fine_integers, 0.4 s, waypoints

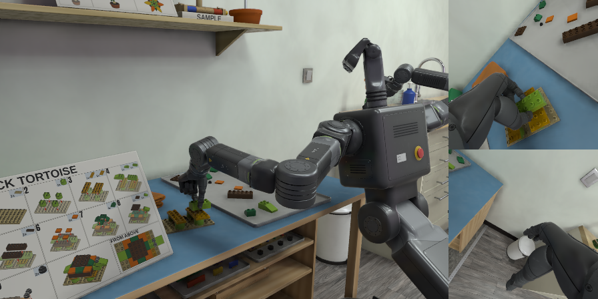R 319 -387 1003, 0 0 -100, 100 0 0, 96, tips 15 -12 123, 21 106 124, 4 106 125, -13 107 122, -28 104 102. L 327 549 807, 0 0 -100, -99 17 0, 15, tips 15 -25 124, 15 -65 125, 7 -44 63, -10 -43 56, -22 -42 51. Base. Camera -657 1149 1254, 79 -57 -23, -58 -81 0
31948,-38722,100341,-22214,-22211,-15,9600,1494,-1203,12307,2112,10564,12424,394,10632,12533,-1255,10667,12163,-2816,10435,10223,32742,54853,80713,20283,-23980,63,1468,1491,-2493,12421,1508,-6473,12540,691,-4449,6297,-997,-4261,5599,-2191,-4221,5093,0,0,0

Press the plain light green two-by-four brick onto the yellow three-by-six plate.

31950,-38726,100337,-22210,-22209,-10,9600,1492,-1200,12307,2112,10562,12425,393,10631,12533,-1256,10666,12164,-2816,10434,10224,32990,54909,80003,20268,-23989,61,22,1888,-5890,11107,2132,-3176,11046,691,-4451,6289,-1047,-4209,5662,-2123,-4144,5151,-4,23,1
